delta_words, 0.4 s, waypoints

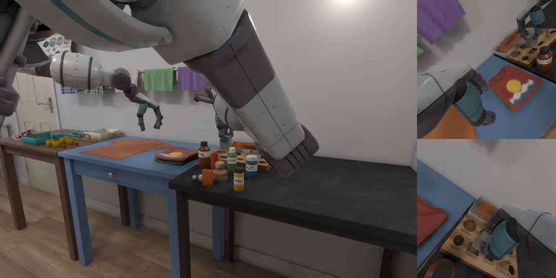R 74 211 1033, 2 100 0, 47 -1 88, 25, tips 22 36 153, 30 81 154, 6 80 154. L -289 164 1092, 0 100 0, -68 0 -73, 60, tips 22 -18 153, 30 -98 154, 6 -98 154. Base. Camera 1120, 0 21 98, 100 1 0

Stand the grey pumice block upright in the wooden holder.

R down 27 near 1 tipaway 0 close 15t501517496i500491497m500492497 L right 0 open 1t500500500i500499500m500500500 B500500500
